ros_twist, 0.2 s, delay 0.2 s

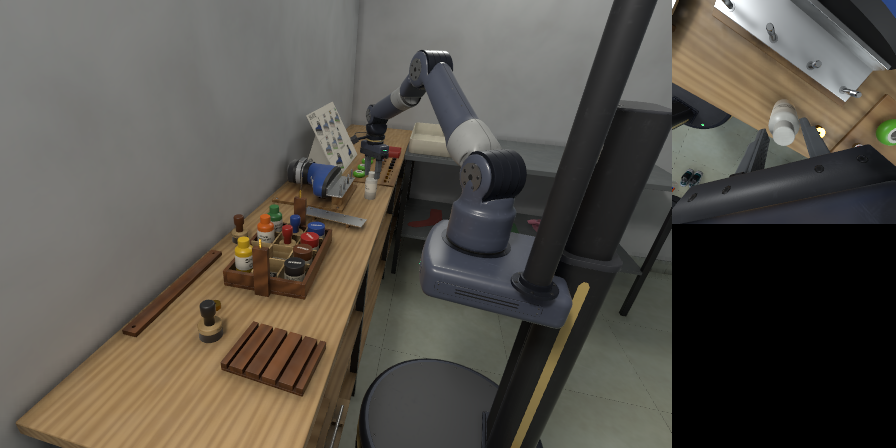R 451 -451 99, -1 0 -100, 83 -55 -1, 46. Base. Camera 121 884 564, 29 -84 -45, -93 -35 5

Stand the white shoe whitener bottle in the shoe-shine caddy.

twist: {linear: {x: 0.002, y: 0.003, z: 0.000}, angular: {x: 0.00, y: 0.00, z: 0.00}}
gripper: {position: 0.003}
cmd_vel: {linear: {x: 0.000, y: 0.000}, angular: {z: 0.00}}
